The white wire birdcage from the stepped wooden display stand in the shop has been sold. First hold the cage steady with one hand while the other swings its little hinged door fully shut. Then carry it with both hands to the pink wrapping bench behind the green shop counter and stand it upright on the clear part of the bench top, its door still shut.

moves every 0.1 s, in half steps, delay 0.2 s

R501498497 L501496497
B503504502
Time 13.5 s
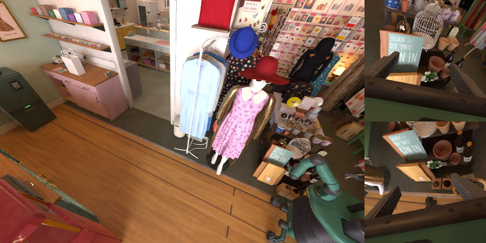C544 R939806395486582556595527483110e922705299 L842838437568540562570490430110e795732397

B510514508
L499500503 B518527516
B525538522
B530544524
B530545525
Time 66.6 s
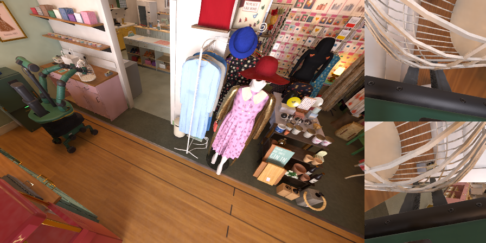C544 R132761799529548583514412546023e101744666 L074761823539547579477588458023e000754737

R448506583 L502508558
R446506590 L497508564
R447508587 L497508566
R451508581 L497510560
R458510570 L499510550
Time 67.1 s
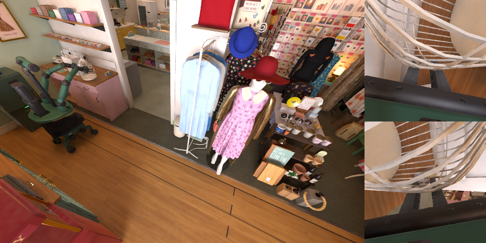C544 R127765818528548583514412546023e101754686 L069765842539548579477588458023e000761744

R465512545 L505512528
R472514522 L513514505
R474512506 L521512487
R474512504 L526508480
R472506505 L528502480
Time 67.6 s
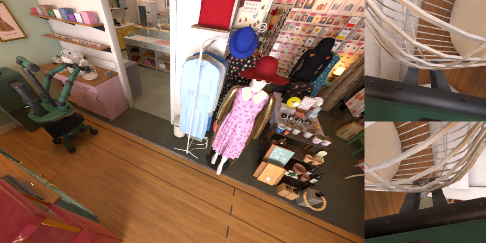C544 R123770828528548583513412546023e099761696 L066771852539548579477588458023e000766749

R470500506 L531498481
R466496508
L532496482
hold
hold
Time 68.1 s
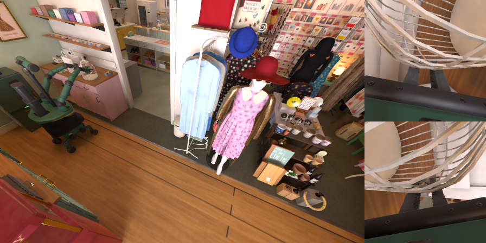C544 R124771828529547583513412545023e099761696 L066771852539547579477588459022e000766749

R478496505 L521496487
R489496500 L510496492
R506496493 L493496499
R516494482501500502537 L477496501499502498538
R514486455 L459490480
R494482429501498502540 L454482448502502499540
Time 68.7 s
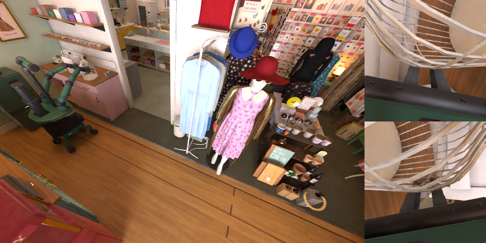C544 R125771827527547584514412545023e101760694 L064771852541547578477588459026e000767749

R477476408501490502540 L453476418502510499540
R468478403500480500528 L455478408500520500500
R467486412500472500500 L465484415498528501500
R468490424498466501500e546490418 L471488425498534501500
R469488431498464501500e571514431 L474488428498536501500
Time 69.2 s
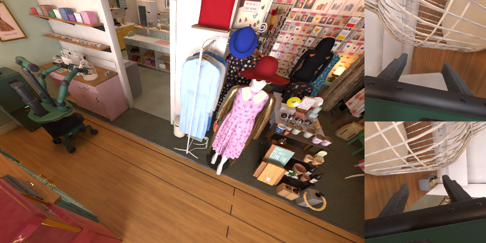C544 R120767806517546587508411545080e104746669 L053768834550546573473589462080e000762739

R470484432500462500500e587534440 L474486428500538500500
R471482432502462499500e589544448 L475486430500538500500
R475482435501466502500 L477486434500534500500
R479484446501472502500 L482488447500528500500
R486488460501478502500 L486492460500520500500
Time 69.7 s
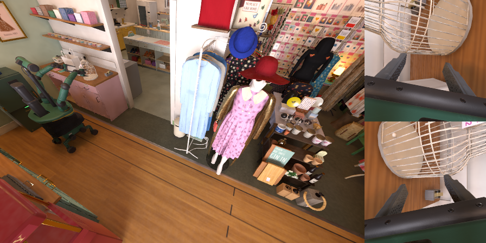C544 R112765789491546588494411546080e122752653 L046765817570546555463589473080e000772738

R493492479 L492496480497512499500
hold
L501496497
hold
hold
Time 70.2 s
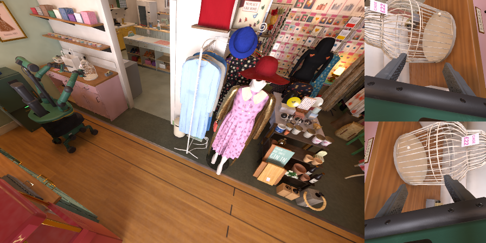C544 R110763784482546587490411545080e127756651 L044764812575546547461589476080e000776739

hold
hold
hold
hold
hold
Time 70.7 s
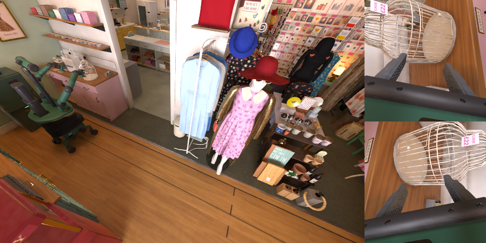C544 R110763784482546587490411545080e127756651 L044764812575546547461589476080e000776739

hold
hold
hold
hold
hold
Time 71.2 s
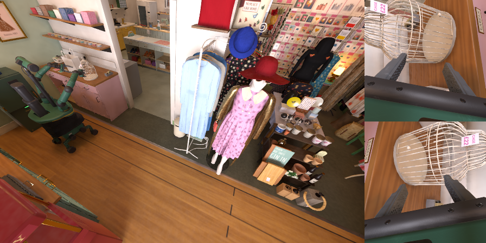C544 R110763784482546587490411545080e127756651 L044764812575546547461589476080e000776739

done
